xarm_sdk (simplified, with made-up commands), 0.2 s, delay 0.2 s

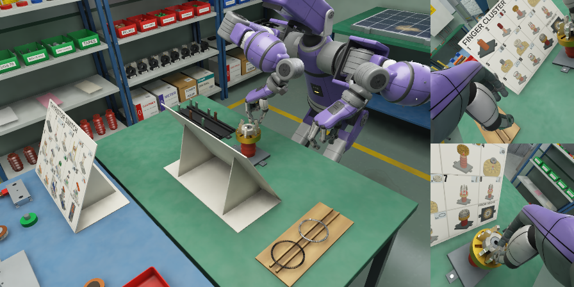R 445 31 169, 1 -1 -100, 47 -88 1, 2, tips 15 35 124, 16 58 125, 7 45 62, -10 43 56. L 440 305 203, 1 0 -100, -90 43 -1, 33, tips 15 -22 124, 24 -71 125, 6 -71 125, -10 -40 66. Base. Camera 1175 740 794, -49 -65 -58, -76 64 -7
right.set_servo_cartesian([445.1, 30.8, 169.4, 179.2, -0.2, 28.3])
right.set_gripper_position(18)
right.move_thumb(15.4, 34.5, 124.0)
right.move_index(16.5, 58.0, 125.2)
right.move_middle(6.5, 45.1, 62.3)
right.move_ring(-9.9, 43.2, 55.7)
left.set_servo_cartesian([439.5, 305.3, 203.5, -179.7, 0.1, -115.2])
left.set_gripper_position(297)
left.move_thumb(15.1, -22.4, 124.2)
left.move_index(23.9, -70.8, 125.5)
left.move_middle(5.8, -71.1, 124.8)
left.move_ring(-10.2, -39.8, 66.1)
base.move(0.0, 0.0, 0.0)

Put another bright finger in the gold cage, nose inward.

right.set_servo_cartesian([445.2, 30.8, 164.9, 179.3, -0.1, 28.3])
right.set_gripper_position(0)
right.move_thumb(16.1, 45.1, 120.3)
right.move_index(17.9, 47.5, 121.5)
right.move_middle(6.5, 45.2, 62.2)
right.move_ring(-9.9, 43.3, 55.8)
left.set_servo_cartesian([439.5, 305.0, 203.6, -179.7, 0.1, -115.2])
left.set_gripper_position(298)
left.move_thumb(15.0, -22.5, 124.2)
left.move_index(23.9, -71.3, 125.5)
left.move_middle(5.9, -71.5, 124.9)
left.move_ring(-10.3, -39.8, 66.2)
